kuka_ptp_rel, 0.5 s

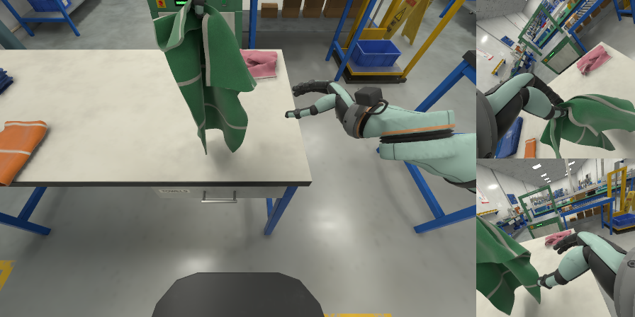R joints 44 68 -29 140 49 -63 143, 486 -117 1035, 31 84 -44, 94 -33 2, 62, tips 13 2 105, 17 76 106, 4 76 105. L joints 117 45 -61 94 121 -137 133, 536 58 1186, 9 3 -100, -96 -25 -10, 6, tips 9 -23 106, 15 -41 105, 5 -42 106. Torso joints 198. Base. Head 0 46. Camera 166 -2 1306, 55 0 -83, 0 -100 0

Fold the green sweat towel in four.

R: PTP_REL {A1 0.03, A2 0.17, A3 0.80, A4 0.29, A5 0.82, A6 -0.32, A7 1.33}
R: GRIP(61.8)
L: PTP_REL {A1 1.56, A2 -0.41, A3 -0.99, A4 -1.13, A5 1.30, A6 -0.47, A7 0.79}
L: GRIP(0.0)
